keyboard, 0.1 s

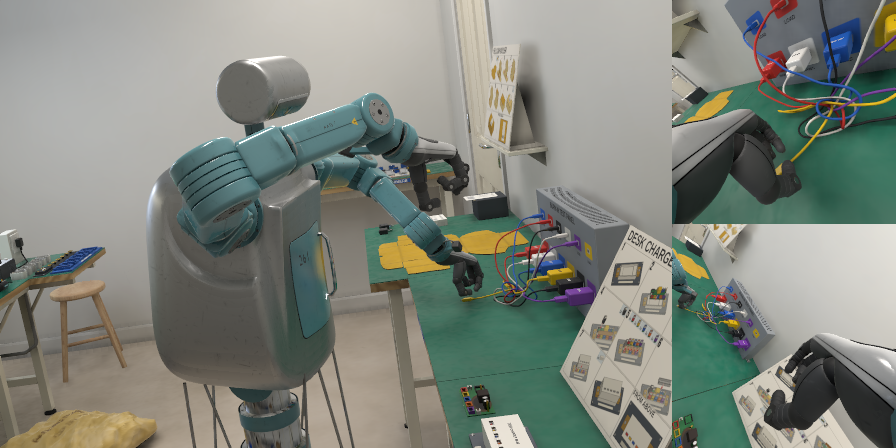R 152 252 1287, 22 97 13, 82 -26 50, 18, tips 17 24 106, 17 70 108, 7 43 74. L 252 603 1874, 14 98 -12, -65 0 -76, 7, tips 18 -31 106, 18 -63 108, 6 -43 74. Base. Camera 1424, -3 20 98, 99 15 0

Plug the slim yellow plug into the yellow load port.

R> x1 L> f6 w1 x1
